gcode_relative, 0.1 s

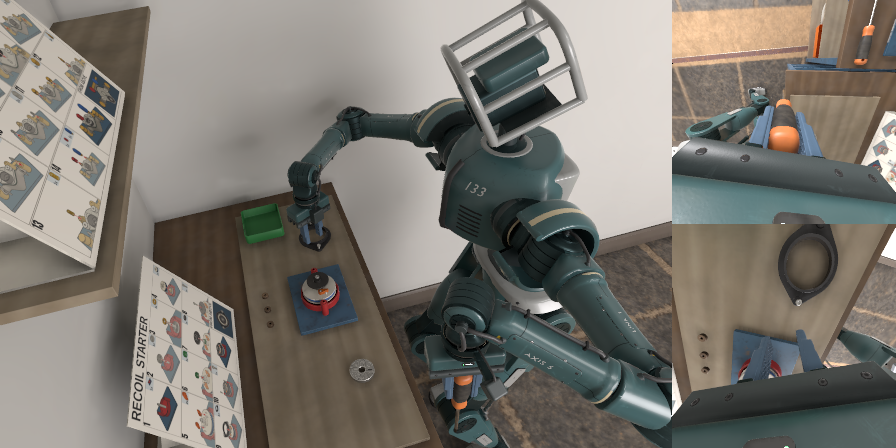R 434 -237 112, 1 0 -100, -89 -46 -1, 34. L 296 390 283, -1 4 -100, 98 -20 -2, 29. Base. Camera 523 754 1030, -12 -74 -67, -97 24 -10

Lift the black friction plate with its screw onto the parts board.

T1 G91 G1 X3.0 Y20.8 Z5.6 A0.1 B0.2 C-3.7 S34.2
T2 G91 G1 X0.0 Y0.0 Z0.0 A0.0 B0.0 C0.0 S0.5
